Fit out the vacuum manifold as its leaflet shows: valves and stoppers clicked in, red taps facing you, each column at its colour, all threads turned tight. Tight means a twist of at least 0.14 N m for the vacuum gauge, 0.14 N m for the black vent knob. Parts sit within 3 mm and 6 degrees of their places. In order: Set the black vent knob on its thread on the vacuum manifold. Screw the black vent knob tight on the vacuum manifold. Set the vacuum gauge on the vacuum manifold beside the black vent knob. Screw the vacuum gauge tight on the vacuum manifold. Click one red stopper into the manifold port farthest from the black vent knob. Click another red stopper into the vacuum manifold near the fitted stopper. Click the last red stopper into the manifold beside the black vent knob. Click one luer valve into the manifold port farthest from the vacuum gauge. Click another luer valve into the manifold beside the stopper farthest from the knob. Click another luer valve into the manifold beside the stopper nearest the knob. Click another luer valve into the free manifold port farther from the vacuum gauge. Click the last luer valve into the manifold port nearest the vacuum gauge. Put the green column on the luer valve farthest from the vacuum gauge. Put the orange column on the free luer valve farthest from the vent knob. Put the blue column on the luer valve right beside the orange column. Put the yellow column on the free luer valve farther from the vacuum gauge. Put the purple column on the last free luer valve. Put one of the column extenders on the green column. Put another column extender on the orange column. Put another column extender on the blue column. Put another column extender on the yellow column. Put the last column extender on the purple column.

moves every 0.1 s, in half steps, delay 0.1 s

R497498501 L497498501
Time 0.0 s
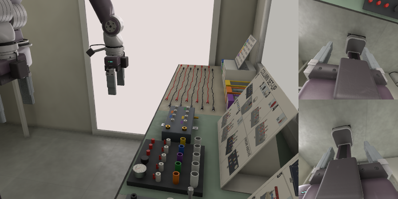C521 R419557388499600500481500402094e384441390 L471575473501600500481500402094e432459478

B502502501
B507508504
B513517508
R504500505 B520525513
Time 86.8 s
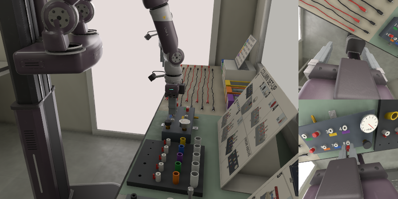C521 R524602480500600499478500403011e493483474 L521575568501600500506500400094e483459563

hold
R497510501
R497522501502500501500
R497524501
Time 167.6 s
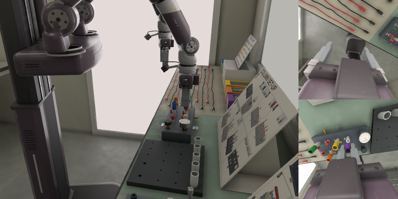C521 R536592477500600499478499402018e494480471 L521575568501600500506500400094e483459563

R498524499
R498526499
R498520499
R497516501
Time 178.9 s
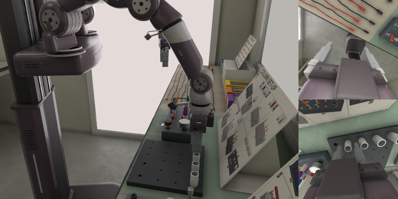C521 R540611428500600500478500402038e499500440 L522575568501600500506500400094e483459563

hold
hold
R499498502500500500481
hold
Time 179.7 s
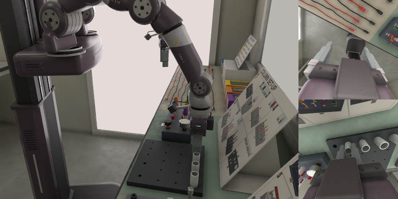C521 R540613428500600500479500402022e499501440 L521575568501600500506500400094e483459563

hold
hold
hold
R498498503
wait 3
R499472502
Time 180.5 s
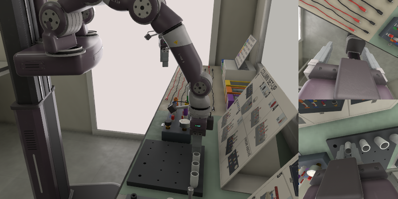C521 R540613428500600500479500402022e499500441 L521575568501600500506500400094e483459563

R498446506
R495426533
R488420564
R484424591
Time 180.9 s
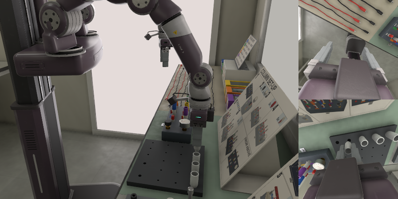C521 R540602433501600499479499402022e497488445 L521575568500600500506500400094e483459563

R482436601
R482448606
R481454610
R481460613
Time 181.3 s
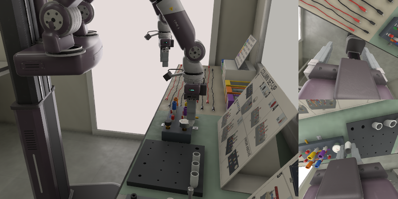C521 R536589453501600499479499402022e493476459 L521575568500600500506500400094e483459563

R482466616
R481472617
R480476619
R480482619
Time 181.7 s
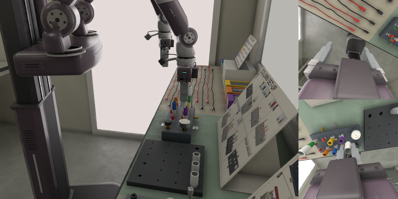C521 R533583477500600498479498402022e489471473 L521575568500600500506500400094e483459563

R480488615
R483498597
R488506571504502501500
R492506540
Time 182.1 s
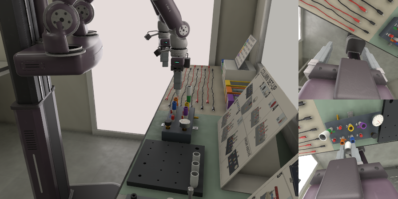C521 R530581497500600498479498402022e487471482 L521575568501600500506500400094e483459563

hold
hold
hold
hold
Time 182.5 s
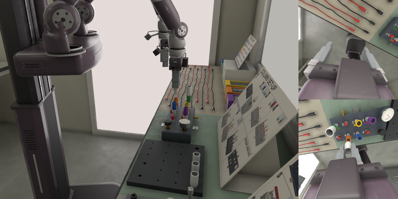C521 R529582502500600500478500402022e487473484 L521575568501600500506500400094e483459563

R498512499
R498524499
R497526498
R498520499
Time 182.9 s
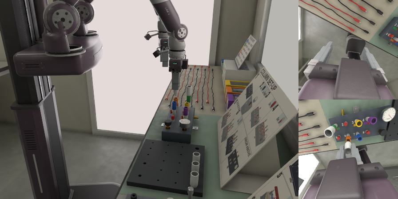C521 R529585502500600500478500402022e488474485 L521575568501600500506500400094e483459563

R498518499
R498516499
R498510499
hold
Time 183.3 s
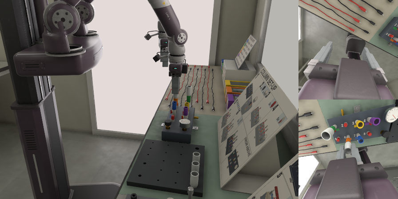C521 R529589502500600500478500402022e489478485 L521575568501600500506500400094e483459563

hold
R497500498500500500516
hold
hold
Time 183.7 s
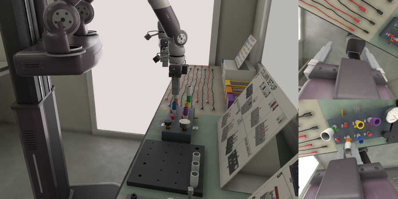C521 R529589502500600500478500403038e489478485 L521575568501600500506500400094e483459563

hold
hold
hold
R498464499
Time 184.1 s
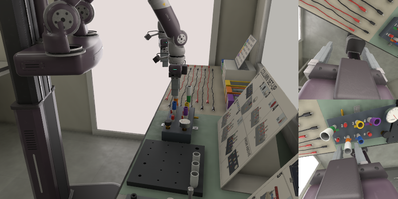C521 R529589502500600500478500403038e489478485 L521575568501600500506500400094e483459563

R500434493
R504444455
R506478412
R510500389
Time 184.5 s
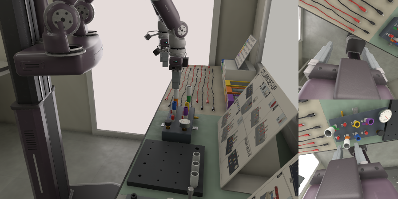C521 R529580496500600500478500402038e487470479 L521575568501600500506500400094e483459563

R511506384
R509512383
R508516385
R510518386
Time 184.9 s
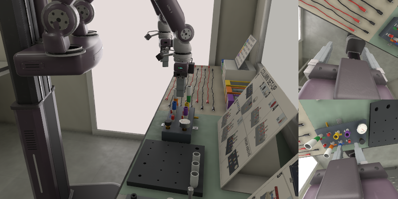C521 R531582475500600501478501403038e489470469 L522575568501600500506500400094e483459563

R510520386
R509524387496500499500
R509528387
R507532389
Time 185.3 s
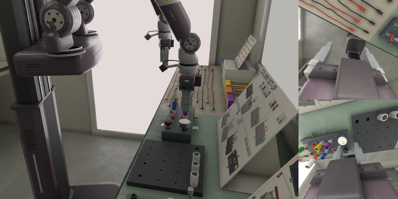C521 R534587449500600500478500402038e492476452 L521575568501600500506500400094e483459563

R509534390
R510540393
R509546397
R507544418
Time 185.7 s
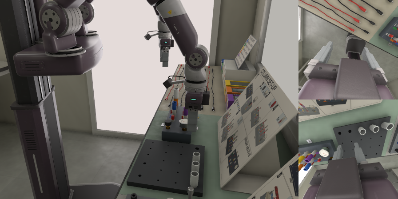C521 R536595427500600500478500402038e495486439 L521575568501600500506500400094e483459563

R503538442
R501522469
hold
hold
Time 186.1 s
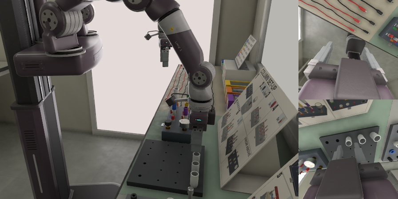C521 R537602416500600500478500402038e496492434 L521575568501600500506500400094e483459563

hold
R497528501
R497556501e504554498 Le503502502
R497554501
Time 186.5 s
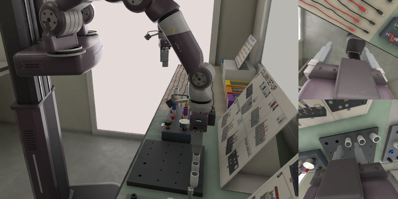C521 R537604417500600499478499403038e496494434 L521575568501600500506500400094e483459563

R497534501
R496514502
hold
hold
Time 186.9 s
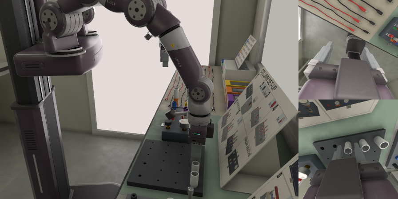C521 R537613417500600500478500403038e497501434 L521575568501600500506500400094e483459563

R500498500501498498481
R500498500
R499498502500500500500
hold
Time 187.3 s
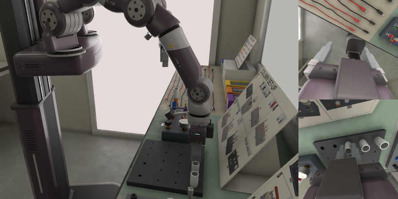C521 R537613417500600500479500402022e497502433 L521575568501600500506500400094e483459563

hold
hold
R498472499
R499446504
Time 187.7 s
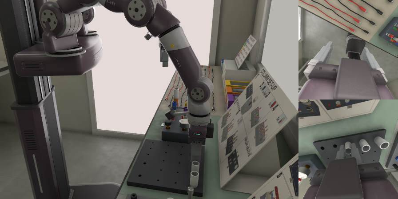C521 R537613417500600500478500402022e497502433 L521575568501600500506500400094e483459563

R494426534
R487422569
R484428591
R483440604
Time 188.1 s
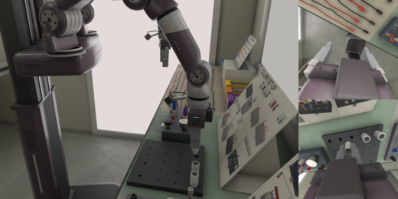C521 R536600423501600499478499402022e495489438 L521575568500600500506500400094e483459563

R482452609
R481458613
R480464615
R480468615
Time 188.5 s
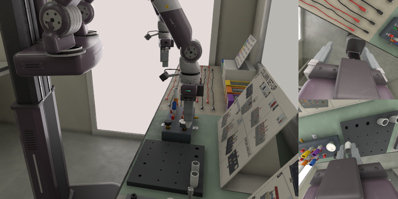C521 R533589445501600499478499402022e491477452 L521575568500600500506500400094e483459563

R481474617
R481478617
R480482619
R480486615
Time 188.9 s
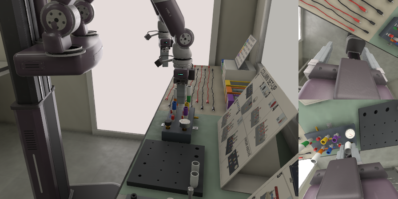C521 R529583472500600498478499402022e487470470 L521575568500600500506500400094e483459563

R483492597
R487498573
R492502540
R497500515
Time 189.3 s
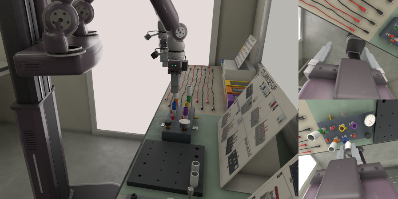C521 R526582490500600499478499402022e485470478 L521575568501600500506500400094e483459563

hold
hold
hold
hold
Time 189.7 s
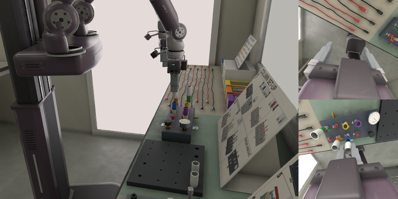C521 R526582491500600499478499402022e485470478 L521575568501600500506500400094e483459563

R497512501
R496524499503500499500
R497526498
R498520499
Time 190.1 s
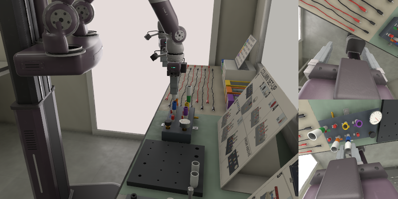C521 R526585491500600500478500402022e486472479 L521575568501600500506500400094e483459563

R498518499
R498518499
hold
R498504499
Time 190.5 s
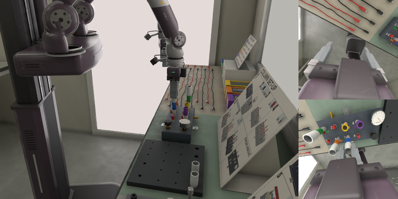C521 R526589491500600500478500402022e488475479 L521575568501600500506500400094e483459563

hold
hold
R497500501499500502516
hold
hold
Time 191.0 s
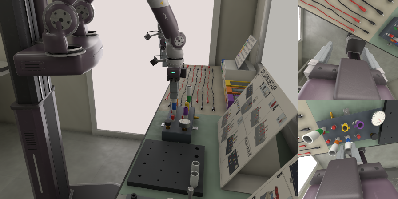C521 R526589491500600500478500402024e488475479 L521575568501600500506500400094e483459563

R498498499
hold
hold
hold
hold
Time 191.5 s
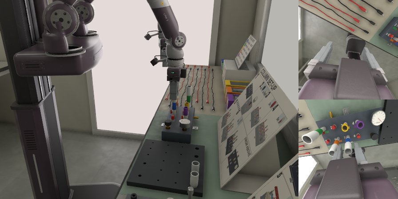C521 R526590491500600500478500402038e488476479 L521575568501600500506500400094e483459563

R498464499
R498434492
R503444453
R507476411
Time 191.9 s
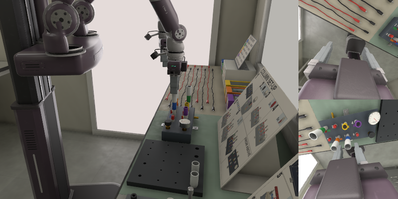C521 R526581487500600500478500402038e485469476 L521575568501600500506500400094e483459563

R510500386
R510510381
R508514385
R510514386
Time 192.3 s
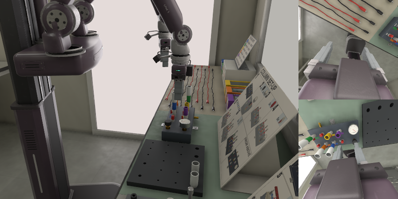C521 R529582464500600501478501402038e487469462 L522575568500600500506500400094e483459563

R510518386
R509520387
R508524385
R508528385
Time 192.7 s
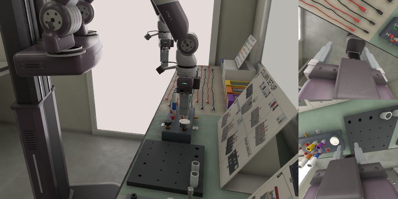C521 R531586444500600501478501402038e489473452 L521575568501600500506500400094e483459563

R509532387
R509534390
R507540394
R506544398497500498500
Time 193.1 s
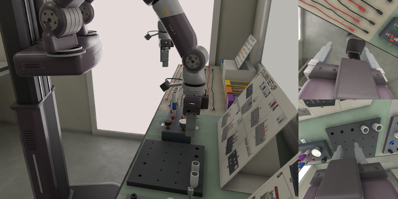C521 R533594418499600501478501402038e492484435 L521575568501600500506500400094e483459563

R506544417
R503538442
R501522469
hold
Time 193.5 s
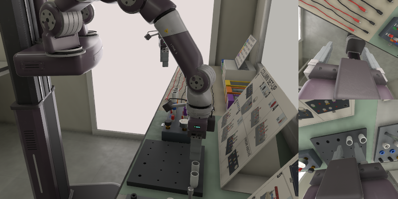C521 R535602405500600501478501402038e493494427 L521575568501600500506500400094e483459563

hold
hold
R499530502
R499556502
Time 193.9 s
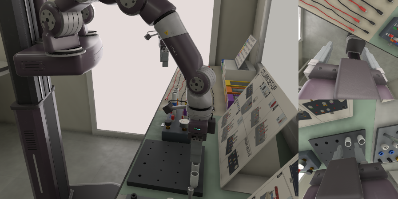C521 R535602405500600500478500402038e493494427 L521575568501600500506500400094e483459563

R496554502
R497534501
R497514501
hold
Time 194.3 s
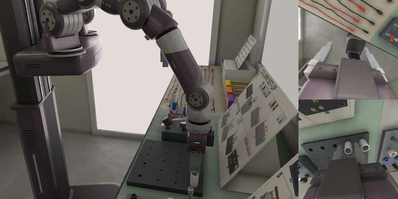C521 R535613405500600500478500402038e495503426 L522575568501600500506500400094e483459563

hold
R498498503500500500481
hold
hold
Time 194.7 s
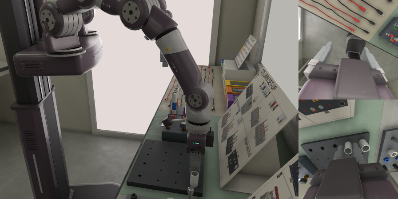C521 R535613405500600500478500402022e495503426 L521575568501600500506500400094e483459563

hold
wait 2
R498472499
R498446506
R501428534
